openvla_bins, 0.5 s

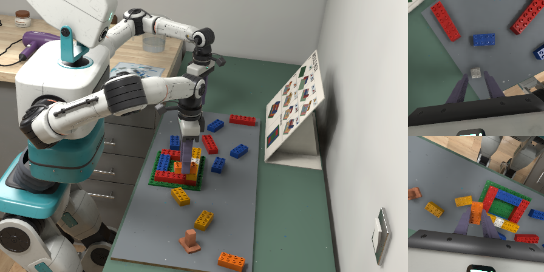R -56 88 1699, -8 86 50, -14 -50 85, 30. L -23 -119 2133, -9 86 50, -48 40 -78, 48. Base. Camera 1024, 9 -86 -50

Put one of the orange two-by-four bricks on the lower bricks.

108 122 155 125 166 150 41 128 128 129 128 127 128 96 128 128 128
